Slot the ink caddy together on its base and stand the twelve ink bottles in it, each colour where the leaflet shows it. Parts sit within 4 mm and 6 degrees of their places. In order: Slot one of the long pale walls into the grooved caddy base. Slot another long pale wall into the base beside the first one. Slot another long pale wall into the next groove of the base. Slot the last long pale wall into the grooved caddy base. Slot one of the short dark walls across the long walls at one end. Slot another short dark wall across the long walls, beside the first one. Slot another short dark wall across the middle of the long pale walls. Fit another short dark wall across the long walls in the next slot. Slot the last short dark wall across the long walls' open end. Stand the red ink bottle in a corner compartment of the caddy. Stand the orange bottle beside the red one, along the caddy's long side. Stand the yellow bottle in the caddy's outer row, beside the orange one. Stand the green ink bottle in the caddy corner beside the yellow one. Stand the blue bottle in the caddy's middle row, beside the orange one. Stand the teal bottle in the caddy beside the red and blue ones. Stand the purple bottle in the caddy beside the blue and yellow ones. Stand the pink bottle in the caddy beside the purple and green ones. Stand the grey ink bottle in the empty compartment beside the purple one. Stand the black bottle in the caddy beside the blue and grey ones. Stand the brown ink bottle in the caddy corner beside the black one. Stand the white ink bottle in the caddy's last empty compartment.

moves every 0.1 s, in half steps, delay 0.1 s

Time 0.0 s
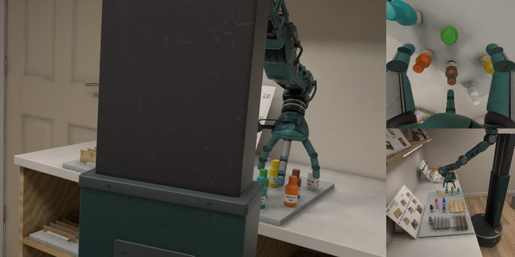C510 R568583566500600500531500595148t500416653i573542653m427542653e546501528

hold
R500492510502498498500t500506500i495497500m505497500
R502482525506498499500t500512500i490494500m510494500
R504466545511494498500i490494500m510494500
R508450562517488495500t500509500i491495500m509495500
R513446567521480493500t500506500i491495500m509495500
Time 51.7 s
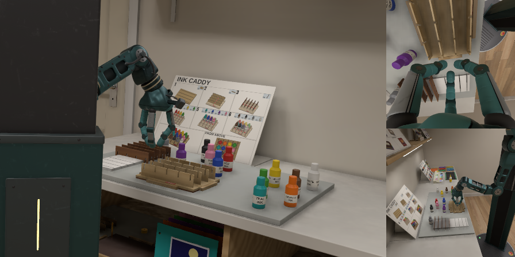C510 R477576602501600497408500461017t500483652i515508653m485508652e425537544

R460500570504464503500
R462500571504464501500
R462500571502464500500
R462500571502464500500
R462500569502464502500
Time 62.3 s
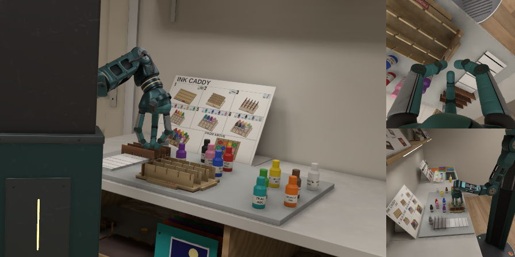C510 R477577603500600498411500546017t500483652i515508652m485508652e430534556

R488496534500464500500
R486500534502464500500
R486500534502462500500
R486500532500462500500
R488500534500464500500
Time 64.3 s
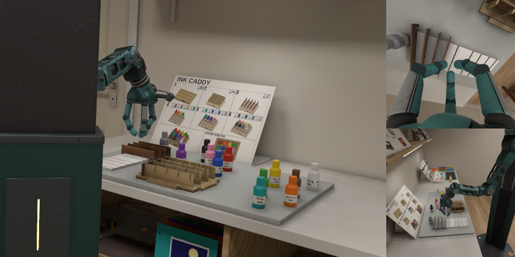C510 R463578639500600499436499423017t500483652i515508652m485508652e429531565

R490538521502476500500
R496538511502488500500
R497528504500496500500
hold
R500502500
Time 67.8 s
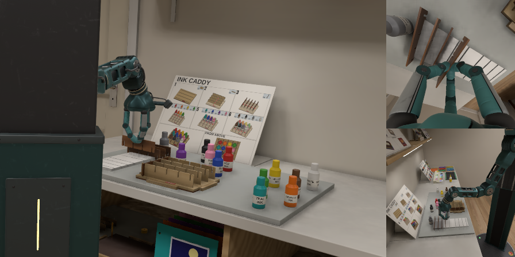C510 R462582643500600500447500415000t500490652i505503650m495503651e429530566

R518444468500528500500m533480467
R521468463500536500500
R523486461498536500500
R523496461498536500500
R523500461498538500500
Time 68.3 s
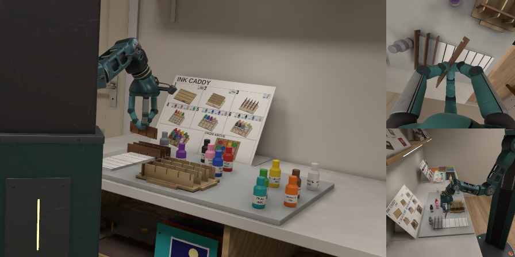C510 R466571635500600500427500432000t500490652i505503650m495503651e429531564

R521500461498538500500
R521500459500536500500
R523500459500536500500
R523500461498536500500
R523500461498536500500
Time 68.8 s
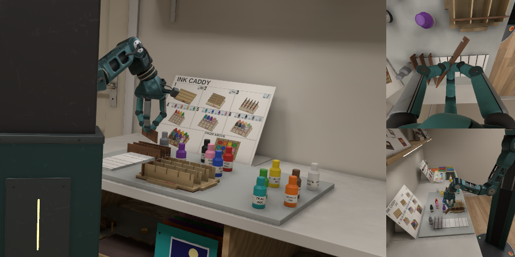C510 R472571624500600500408500460000t500490652i505503650m495503651e429533560

R521500459498538500500t500534474m533481468
R521500461498538500500
R521500461500536500500
R523500461500536500500
R523500461498536500500
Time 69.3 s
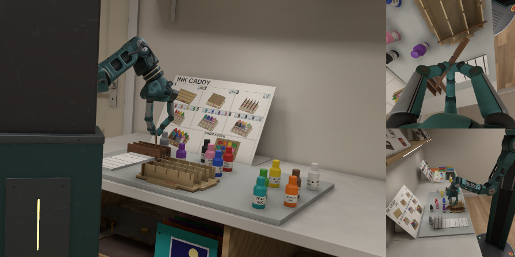C510 R478571614500600500400500493000t500490652i505503650m495503651e430533558

R523500461498536500500
R521500461498538500500
R521500461498538500500m532481469
R521500461500536500500
R523500459500536500500
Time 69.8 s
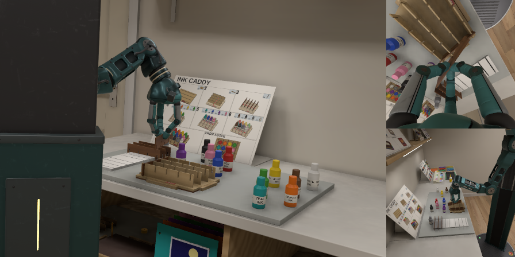C510 R483571603500600499404500527000t500490652i505503650m495503651e432533556

R523502461498536500500
R518516467498532500500i466480465
R515532474498524500500
R509538483498514500500
R503534494
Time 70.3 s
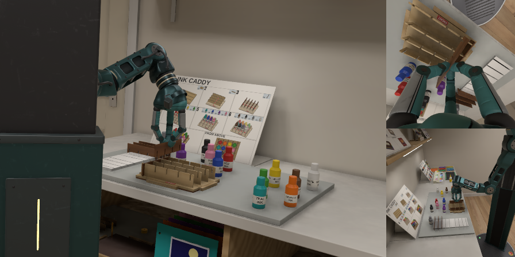C510 R488576595500600499415500552000t500490652i505503650m495503651e434534554

R498520500m532481470
R498508502
hold
R500500500
hold
Rm531481471
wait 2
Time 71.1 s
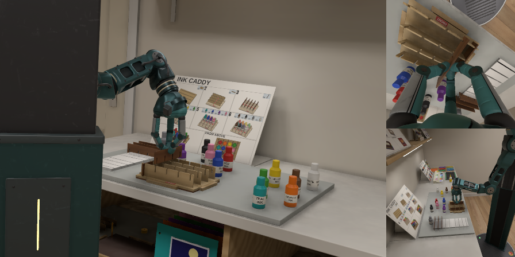C510 R488579594500600498415501553000t500490652i505503650m495503651e433534554

R500502498502500500500
R500506498
R498514498502502500500
R498520500
R500522500i466480464m531481472
R500520500t500527482i472484475m524485481
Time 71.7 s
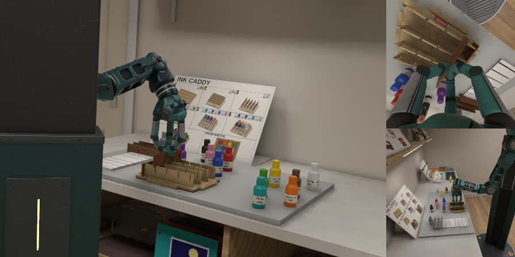C510 R488582594499600500416500554000t500490652i505503650m495503651e433534553

R500516500t500510495i489494493m509495495
R500512500t500499500i501500500m499500500
R500508500t500499500
R500504500t500499499i501501499m499501499
R500502500t500499499i502501499m499501499
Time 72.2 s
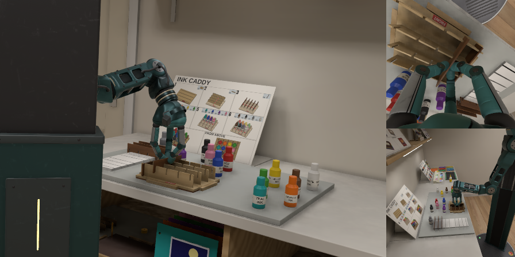C510 R488586594500600500416500554003t500487653i507504651m493504652e433534552

Rt500496499i505503500m494503499
Rt500495499i507504501m493504500
Rt500496500i506504502m493504501
Rt500499500m496502501
Ri501501501
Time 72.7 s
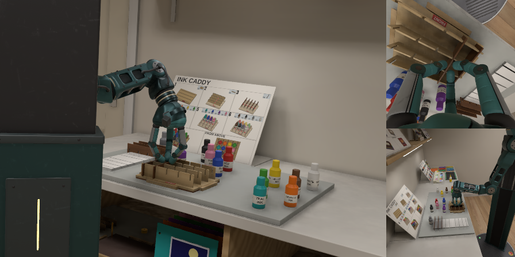C510 R488586594500600500416500554016t500482652i513508651m487508651e433534552

Rm500500501
hold
hold
R498494502
R493490505
R488492508
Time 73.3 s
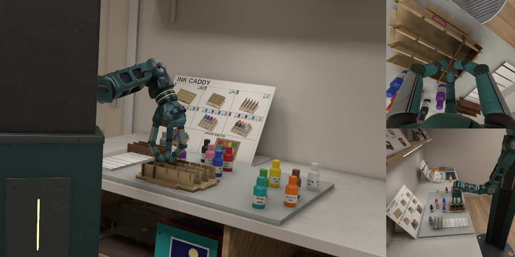C510 R488585594500600500416500554017t500483652i514508652m486508653e433534552

R484498509
R489506506
R496514501
hold
R500504500
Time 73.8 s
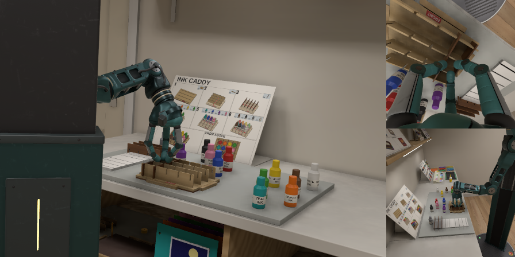C510 R486586596500600500416500554016t500483652i514508652m486508652e432534553

Rt500500501
hold
hold
R500500500t500499501
R500492500
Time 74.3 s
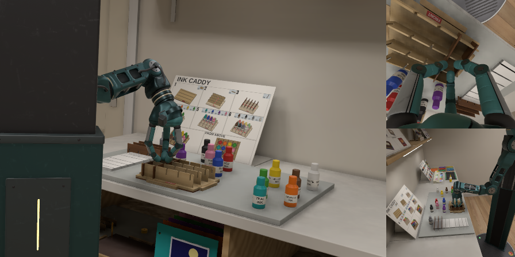C510 R486586596500600500416500554016t500484652i514508652m486508653e432534553

R500478500
R499464504500498500500
R494458513500488500500
R489460527500478500500
R486476536500470500500
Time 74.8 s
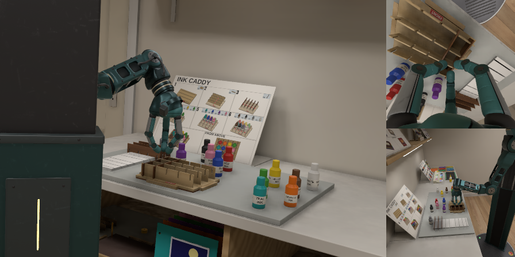C510 R485578598500600500413500549017t500483653i514508652m486508653e432534554

R485492542500464500500
R482500544500462500500
R482500544500462500500
R484500544500464500500
R484500544500464500500
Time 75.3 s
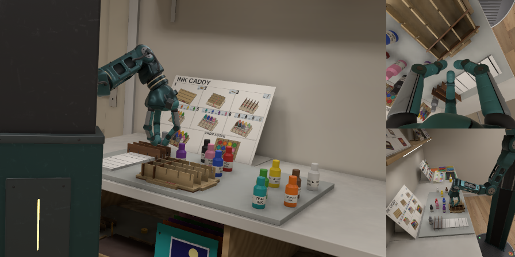C510 R481576609500600499402500518017t500483653i514508652m486508653e431533557

R482500544502464500500
R482500544502462500500
R485500542502462500500
R483500542500462500500
R482500544500464500500
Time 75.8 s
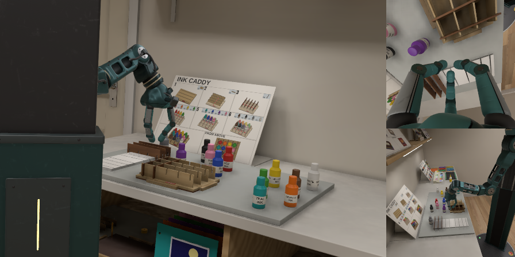C510 R477577620500600499401500484017t500483653i514508652m486508653e430533560

R484498544502464500500
R484500544502464500500
R483500542502464500500
R482500544500462500500
R482500544500462500500
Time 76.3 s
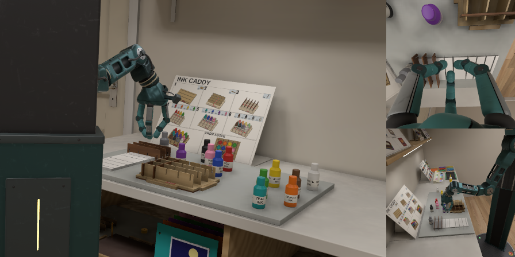C510 R472577632500600500412500453017t500483653i514508652m486508653e431531564

R484500544502464500500
R485500542502464500500
R483504542502462500500
R482508544502464500500
R485524540500468500500
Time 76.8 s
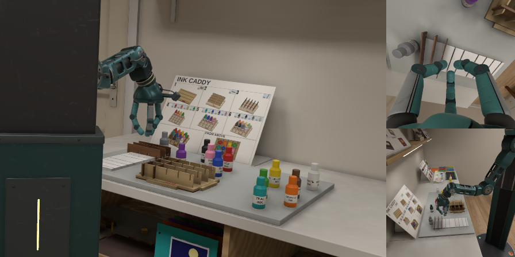C510 R468577643500600500433500426017t500483653i514508652m486508653e431528569

R488536534500472500500
R492542521502482502500
R497536508502492500500
R500522500
hold
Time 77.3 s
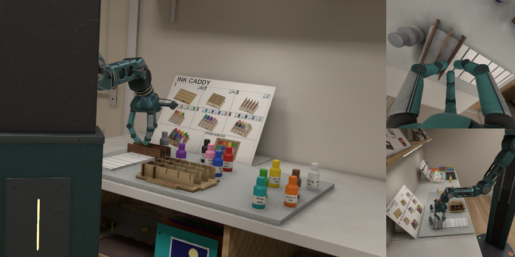C510 R466586649500600500447500415017t500483653i514508652m486508653e432526573

hold
hold
hold
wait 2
R498510500500498500500
R498520502t500504500i498499501m503498500
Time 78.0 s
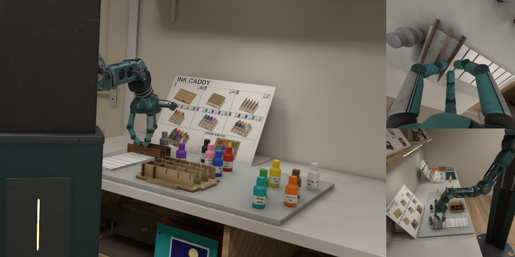C510 R466586649500600500447500415017t500483653i514508652m486508653e432526573

R498524502t500506500i496498501m505497500
R500520500i496498500
R500512500t500506500i494497500m505497500
Rt500502499i494497499
Rt500501499m500500499
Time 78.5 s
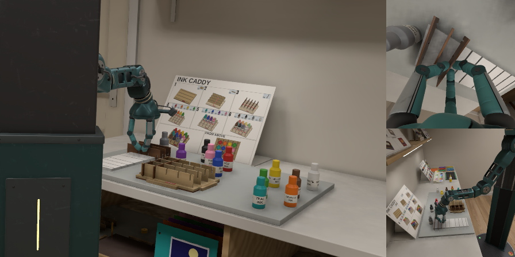C510 R466591649500600500448500415007t500488653i511506653m490506653e432526573

R500502498t500503499i497499499m503499499
Rt500516492i484491489m517490489
Rt500528483i472483476m530482476
Rt500535474i464479463m536479463
Rt500534475m535480464
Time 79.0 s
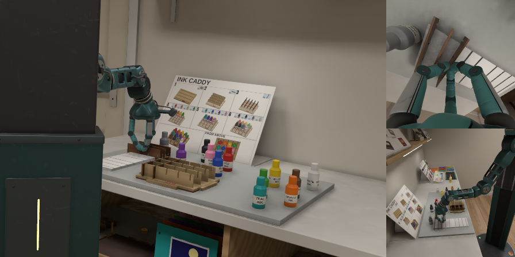C510 R466591649500600500448500415000t500490653i506503652m494503651e432526573

hold
hold
R500482500t500533476m534480465
R500460500
R500436500
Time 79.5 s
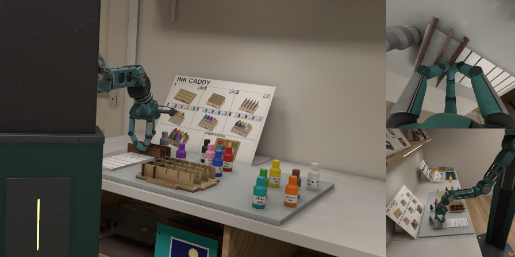C510 R466590649500600500448500415000t500490653i505503651m495503651e432526573

R501420496500504500500
R509424481500514500500i466480465
R518440465500526500500
R524466453498534500500
R526488452498538500500
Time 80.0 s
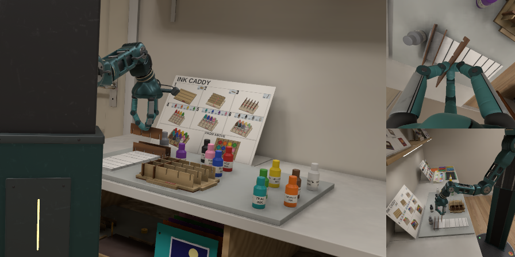C510 R467572646501600501440501420000t500490653i505503651m495503651e432527571

R526498452500538500500
R524500451500536500500
R524500451498536500500
R524500451498538498500
R526500452498538498500
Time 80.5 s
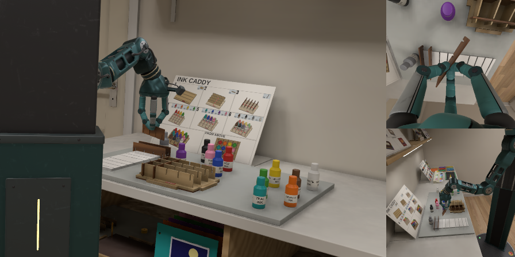C510 R474571633501600500417501445000t500490653i505503651m495503651e432530565

R524502451500536500500
R524500451500536500500
R526500452498536498500
R526500452498538498500
R525502449500536500500
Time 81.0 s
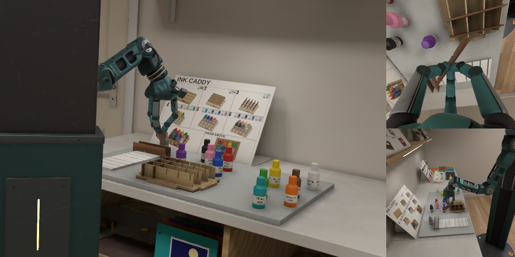C510 R481571620502600500403502476000t500490653i505503651m495503651e432532560

R524500451500536500500
R524500451498536498500
R524500451498538498500
R524500451500538500500
R526500452500536500500
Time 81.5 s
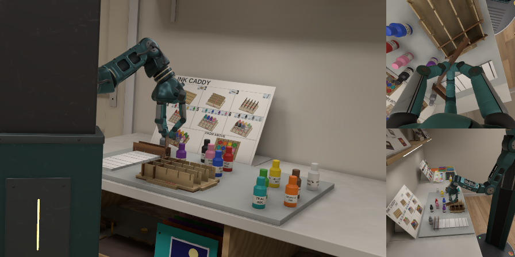C510 R487571607503600499401503510000t500490653i505503651m495503651e433533556

R527500450498536498500
R525498449498536498500
R524502453500536500500
R521516459500532500500
R518530467498526500500
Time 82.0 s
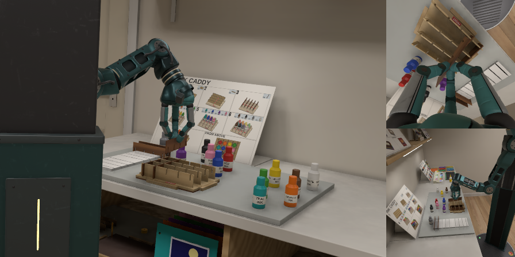C510 R494571594503600499409503542000t500490653i505503651m495503651e435533554

R509538481498514500500
R503536494
R500522500
hold
hold
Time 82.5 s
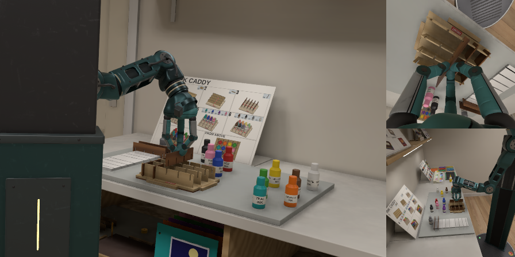C510 R497579589503600498415504553000t500490653i505503651m495503651e435534552

hold
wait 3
R498504500502500502500
R498508500504500503500
R498514500504500503500
R500520500
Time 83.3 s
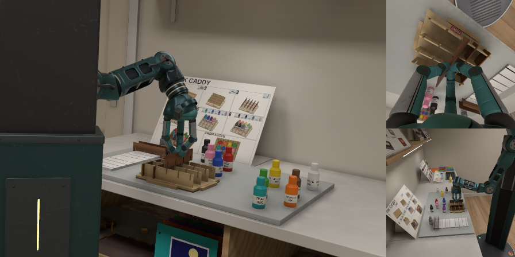C510 R496580589502600500415502552000t500490653i505503651m495503651e435534552

R500522500
R500520500t500526483i472484476m528484476
R498518500t500509495i489494493m511494493
R498514500t500499500i501500500m499500500
R500508500t500499500
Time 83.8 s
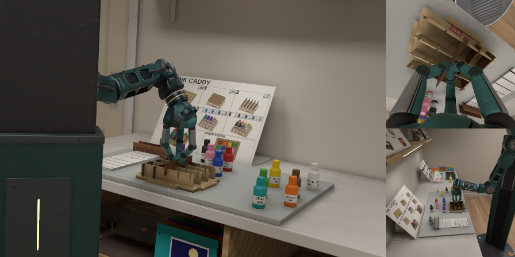C510 R496585589501600500415501553000t500489653i506503651m494503651e435534551

R500504500t500499500i501501500m499501500
Rt500499499i501501499m499501499
Rt500496499i505503500m495503500
Rt500495498i506503500m494503500
Rt500496499m494503501
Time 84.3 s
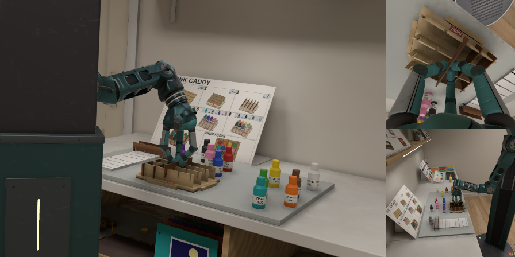C510 R496586589501600500415501552008t500485653i510506651m491505651e435534551

Rt500499500i504502501
hold
hold
Rt500501500
hold
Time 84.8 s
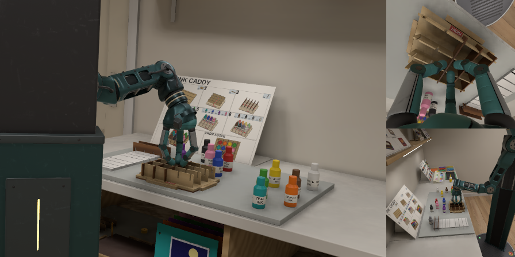C510 R496586589501600500415501552016t500483652i514508652m486508652e435534551

R498496502
R495490503
R491492507
R486498510
R486506508
R493512503
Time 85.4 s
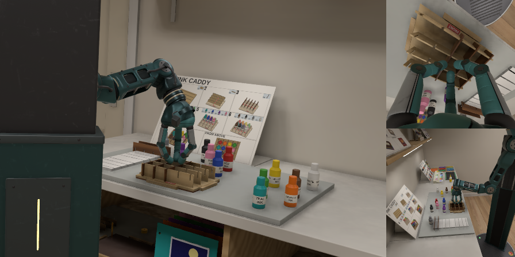C510 R494585590501600500415501552016t500483652i514508652m486508652e434534551

R498510500
R500506500
hold
Rt500499501
hold
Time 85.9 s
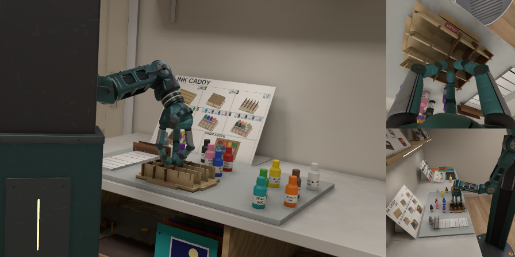C510 R494586591502600500415502553016t500484652i514508652m486508652e434534551

R500500500m499501501
R500494500t500498501
R500482500
R500466502
R496458513500490500500t500501500
R487458526500480500500t500501500
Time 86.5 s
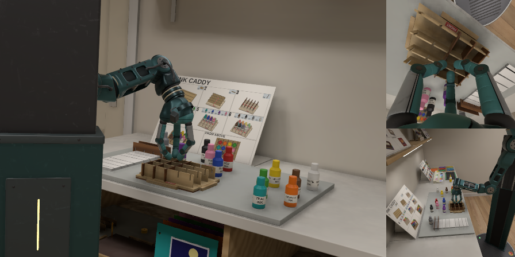C510 R494581591501600500415501552018t500482653i514508652m485509653e434534552

R483472542500472500500
R479488551500466502500
R478500555500462502500
R481500554500462500500
R481500554500464500500
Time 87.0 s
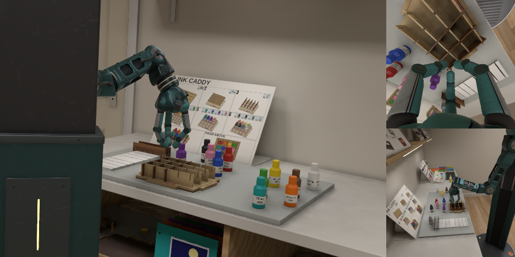C510 R489577603501600500403501525017t500483653i514508652m485509653e434533555

R479500553500464500500
R477500553502464500500
R479500553502462500500
R481500554500462500500
R479500553500464500500
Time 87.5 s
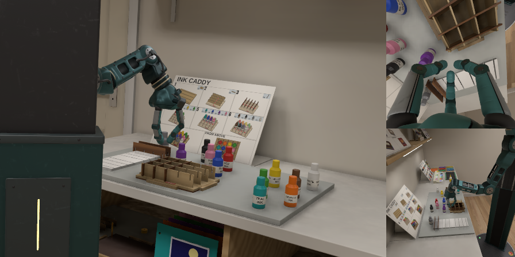C510 R483576617501600500400501491017t500483653i514508652m485509653e433532560

R479500553502464500500
R478500555502464500500
R479500553500464500500
R479500553500462500500
R479498553502462500500
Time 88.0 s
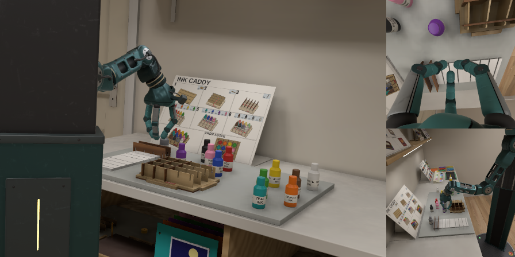C510 R478577632501600500409501459017t500483653i514508652m485509653e433530565

R479498553502464502500
R479500553500464502500
R479500553500464500500
R479502553502464500500
R479504553502464500500
